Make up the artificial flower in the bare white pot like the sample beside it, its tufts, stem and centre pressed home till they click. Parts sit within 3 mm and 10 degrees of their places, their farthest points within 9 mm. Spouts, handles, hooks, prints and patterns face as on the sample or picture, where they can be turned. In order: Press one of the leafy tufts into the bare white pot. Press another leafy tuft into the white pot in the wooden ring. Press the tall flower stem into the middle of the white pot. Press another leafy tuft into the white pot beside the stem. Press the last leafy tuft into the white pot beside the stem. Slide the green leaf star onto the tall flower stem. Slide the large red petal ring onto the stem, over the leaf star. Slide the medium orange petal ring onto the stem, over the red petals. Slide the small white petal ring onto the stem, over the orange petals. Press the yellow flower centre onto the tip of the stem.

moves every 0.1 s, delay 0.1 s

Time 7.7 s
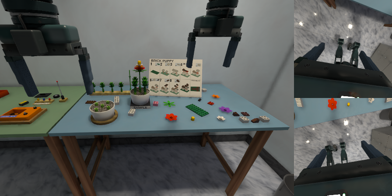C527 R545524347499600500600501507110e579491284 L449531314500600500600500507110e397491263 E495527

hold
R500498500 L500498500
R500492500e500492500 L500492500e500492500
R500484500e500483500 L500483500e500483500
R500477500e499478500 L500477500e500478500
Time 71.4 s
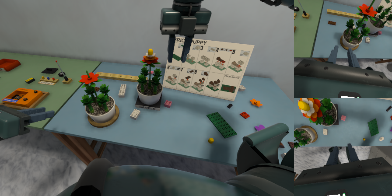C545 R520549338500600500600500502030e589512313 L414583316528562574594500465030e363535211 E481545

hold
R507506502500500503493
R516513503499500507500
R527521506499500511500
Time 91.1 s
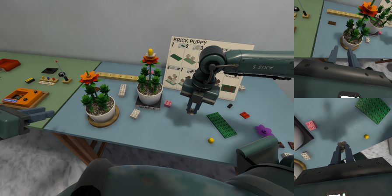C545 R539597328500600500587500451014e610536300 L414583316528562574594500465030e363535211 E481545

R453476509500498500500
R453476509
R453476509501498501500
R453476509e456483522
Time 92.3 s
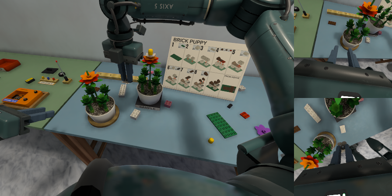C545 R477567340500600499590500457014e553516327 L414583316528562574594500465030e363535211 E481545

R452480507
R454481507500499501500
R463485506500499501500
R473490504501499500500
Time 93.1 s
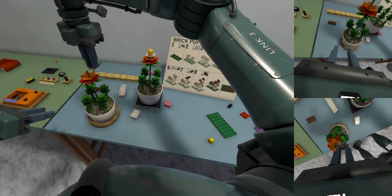C545 R452557344501600500592500460014e522514321 L414583316528562574594500465030e363535211 E481545

R499500500
R490499502
R482500504500501500500
R480503503
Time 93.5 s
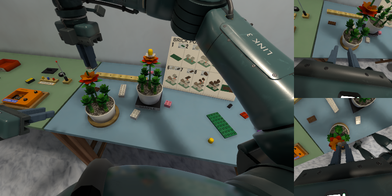C545 R449557344500600500592500460014e520514320 L414583316528562574594500465030e363535211 E481545

R485507503
R492508502
R498509501
R500513500
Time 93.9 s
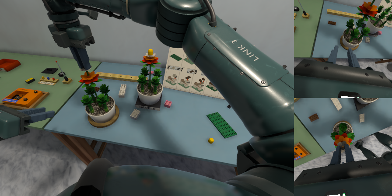C545 R444559345501600500591500459014e512516317 L414583316528562574594500465030e363535211 E481545

R500516500
R500512500
hold
hold
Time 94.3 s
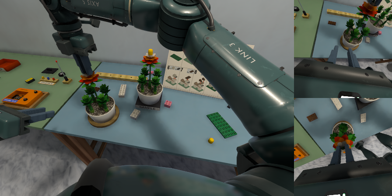C545 R444565345500600500591500459014e513519319 L414583316528562574594500465030e363535211 E481545

hold
R500499500500500500510
R501499500500500500509
R501498500
R501497500
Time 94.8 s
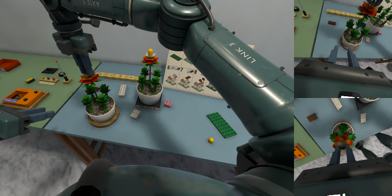C545 R444564345500600500591500459023e514519319 L414583316528562574594500465030e363535211 E481545

R503491500
R509485498500500500505
R525488494
R540497492
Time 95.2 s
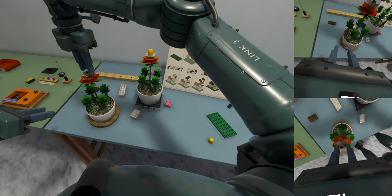C545 R446561345500600500591500459027e515517319 L414583316528562574594500465030e363535211 E481545

R549509491e557496517
R552518490e559500514
R551523490499500500500e557505510
R550526490
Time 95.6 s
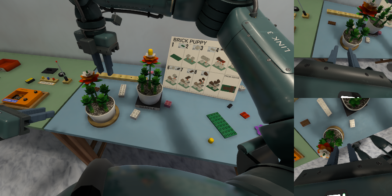C545 R465563341500600501591500459028e538515326 L414583316528562574594500465030e363535211 E481545

R549529491
R549530491
R548529490
R548528489
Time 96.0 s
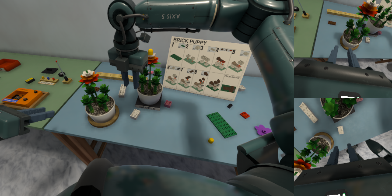C545 R486575337500600500591500459028e560519327 L414583316528562574594500465030e363535211 E481545

R548528488
R548527488e544514486
R548527487e545513482
R548526486e545514478
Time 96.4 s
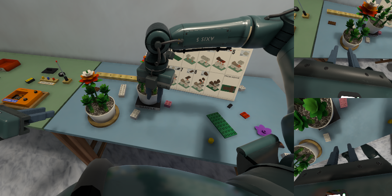C545 R506587332500600500591500459028e581526322 L414583316528562574594500465030e363535211 E481545

R548525485
R548525484
R548525484
R548524483
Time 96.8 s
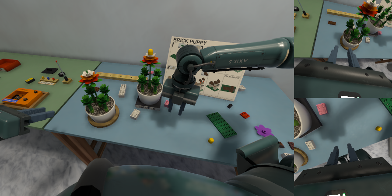C545 R527598325500600500591500459028e600533311 L414583316528562574594500465030e363535211 E481545

R548523483
R548523482
R548523482
R546521483
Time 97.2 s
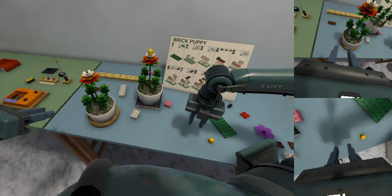C545 R545607318500600500591500459028e617540291 L414583316528562574594500465030e363535211 E481545

R537517486
R527512489
R514507494
hold
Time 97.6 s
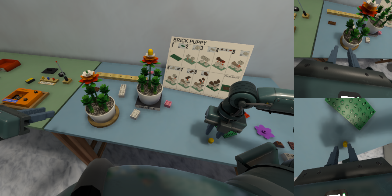C545 R563616311500600500591500459028e624544271 L414583316528562574594500465030e363535211 E481545

hold
hold
hold
hold
R500499501
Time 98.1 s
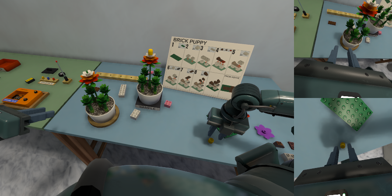C545 R565617310500600500591500459028e625544269 L414583316528562574594500465030e363535211 E481545

hold
R500500501
hold
hold
R498509497
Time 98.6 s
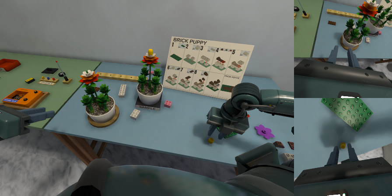C545 R565617311500600500591500459028e625544270 L414583316528562574594500465030e363535211 E481545

R496517495500501500500
R497520496
R498518498
R500512499
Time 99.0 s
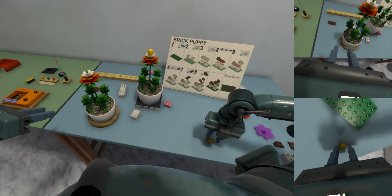C545 R564621310500600500591500458028e624543272 L414583316528562574594500465030e363535211 E481545

R500504500500500500472
hold
R500499500500499500500
R500500500
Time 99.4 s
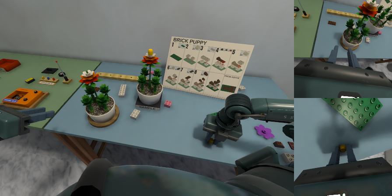C545 R563625309500600500591500458019e623543274 L414583316528562574594500465030e363535211 E481545

hold
hold
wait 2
R497490503500499500500
R493481507500498500500
